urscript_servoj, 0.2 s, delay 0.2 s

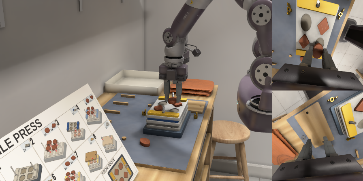R joints 2 12 25 109 0 35 15, 398 -202 133, 0 0 -100, 30 96 0, 38. L joints -26 11 28 104 -2 37 118, 375 40 135, 0 2 -100, -100 -1 0, 31. Torso joints 674. Base. Camera 151 1191 548, 29 -91 -31, -95 -30 -1
servoj([0.0346, 0.2075, 0.4296, 1.8977, -0.0046, 0.6087, 0.2700]) # right
rq_move(152) # right
servoj([-0.4506, 0.1937, 0.4879, 1.8139, -0.0263, 0.6485, 2.0514]) # left
rq_move(171) # left
set_torso([0.674])
set_base([0.000, 0.000, 0.0000])

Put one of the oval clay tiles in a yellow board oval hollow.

servoj([0.0333, 0.2070, 0.4299, 1.8983, -0.0100, 0.6075, 0.2765]) # right
servoj([-0.4716, 0.2290, 0.5222, 1.8123, -0.0084, 0.5770, 2.0522]) # left
rq_move(182) # left
set_base([0.000, 0.000, -0.0001])
